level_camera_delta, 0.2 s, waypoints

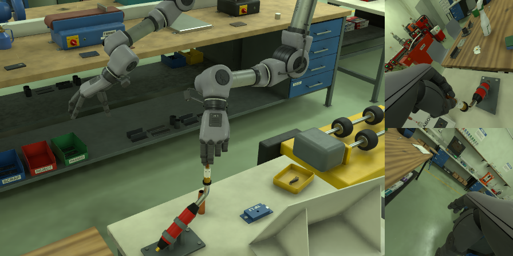R -341 671 1288, -15 99 0, -93 -14 -33, 96, tips 15 -12 123, 26 105 124, 5 106 125, -16 106 122, -40 102 103. L 44 654 987, 1 100 1, 10 -1 100, 0, tips 15 -40 123, 21 -56 125, 5 -47 122, -11 -40 59, -27 -38 54. Camera 1685, 0 49 87, 100 0 0

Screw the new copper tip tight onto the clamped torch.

R500500499500500500500 L500500498500557501501t503476489i499515494m500503498r500499498l500500499
